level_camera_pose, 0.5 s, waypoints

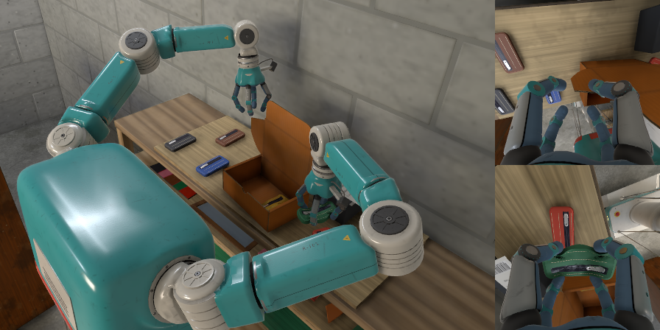R 195 717 774, 3 100 3, -91 1 42, 57, tips 0 -35 123, 37 0 123, 0 35 123, -37 0 123. L 32 631 1119, 11 98 -17, 98 -14 -15, 45, tips 0 29 123, 29 0 123, 0 -29 123, -29 0 123. Base. Camera 853, 2 60 80, 100 -3 0
R549679444503600503409501542057t500500500i500500500m500500500r500500500 L508658530511598483598486485045t500500500i500500500m500500500r500500500 B500500500

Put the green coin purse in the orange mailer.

R530678465504600504405503530053t500501500i499500500m500498500r502500500
